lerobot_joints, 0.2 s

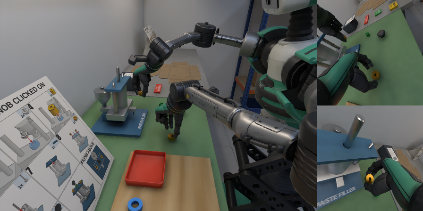R joints 111 13 -97 85 -116 99 -72, 583 -17 104, 0 -1 -100, 78 -63 1, 22, tips 15 29 124, 24 65 125, 6 66 125, -10 42 56, -22 42 51. L joints 110 71 -105 130 88 -45 -1, 427 130 40, -1 -1 -100, -52 85 0, 42, tips 15 -19 124, 24 -75 125, 7 -75 125, -10 -40 66, -21 -39 59. Torso joints 179. Base. Camera 358 685 422, 19 -87 -46, -98 -22 2
{"right_j1.pos": 111.4, "right_j2.pos": 13.5, "right_j3.pos": -96.7, "right_j4.pos": 85.3, "right_j5.pos": -116.0, "right_j6.pos": 99.5, "right_j7.pos": -72.0, "right_grip.pos": 23, "right_thumb_x.pos": 15.4, "right_thumb_y.pos": 28.6, "right_thumb_z.pos": 123.7, "right_index_x.pos": 24.0, "right_index_y.pos": 64.7, "right_index_z.pos": 124.7, "right_middle_x.pos": 5.7, "right_middle_y.pos": 66.4, "right_middle_z.pos": 124.8, "right_ring_x.pos": -9.9, "right_ring_y.pos": 42.1, "right_ring_z.pos": 55.9, "right_little_x.pos": -21.8, "right_little_y.pos": 42.0, "right_little_z.pos": 50.7, "left_j1.pos": 109.9, "left_j2.pos": 71.4, "left_j3.pos": -105.2, "left_j4.pos": 129.7, "left_j5.pos": 88.2, "left_j6.pos": -45.2, "left_j7.pos": -0.5, "left_grip.pos": 44, "left_thumb_x.pos": 15.3, "left_thumb_y.pos": -18.5, "left_thumb_z.pos": 124.1, "left_index_x.pos": 24.1, "left_index_y.pos": -75.4, "left_index_z.pos": 125.2, "left_middle_x.pos": 6.7, "left_middle_y.pos": -75.4, "left_middle_z.pos": 125.0, "left_ring_x.pos": -9.9, "left_ring_y.pos": -39.8, "left_ring_z.pos": 65.5, "left_little_x.pos": -21.5, "left_little_y.pos": -39.4, "left_little_z.pos": 59.4, "t1.pos": 179.0, "forward.pos": 0.0, "left.pos": 0.0, "turn_left.pos": 0.0}

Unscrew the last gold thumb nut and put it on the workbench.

{"right_j1.pos": 107.4, "right_j2.pos": 13.3, "right_j3.pos": -99.7, "right_j4.pos": 85.7, "right_j5.pos": -119.1, "right_j6.pos": 96.1, "right_j7.pos": -69.2, "right_grip.pos": 7, "right_thumb_x.pos": 16.4, "right_thumb_y.pos": 47.0, "right_thumb_z.pos": 117.8, "right_index_x.pos": 22.5, "right_index_y.pos": 56.1, "right_index_z.pos": 122.1, "right_middle_x.pos": 6.0, "right_middle_y.pos": 57.0, "right_middle_z.pos": 120.8, "right_ring_x.pos": -10.4, "right_ring_y.pos": 41.6, "right_ring_z.pos": 56.6, "right_little_x.pos": -21.1, "right_little_y.pos": 41.2, "right_little_z.pos": 51.3, "left_j1.pos": 109.9, "left_j2.pos": 71.4, "left_j3.pos": -105.2, "left_j4.pos": 129.6, "left_j5.pos": 88.3, "left_j6.pos": -45.2, "left_j7.pos": -0.5, "left_grip.pos": 44, "left_thumb_x.pos": 15.2, "left_thumb_y.pos": -18.7, "left_thumb_z.pos": 124.1, "left_index_x.pos": 24.1, "left_index_y.pos": -75.5, "left_index_z.pos": 125.1, "left_middle_x.pos": 6.7, "left_middle_y.pos": -75.5, "left_middle_z.pos": 124.9, "left_ring_x.pos": -9.9, "left_ring_y.pos": -39.7, "left_ring_z.pos": 64.8, "left_little_x.pos": -21.2, "left_little_y.pos": -39.4, "left_little_z.pos": 59.5, "t1.pos": 179.2, "forward.pos": 0.0, "left.pos": 0.0, "turn_left.pos": 0.0}
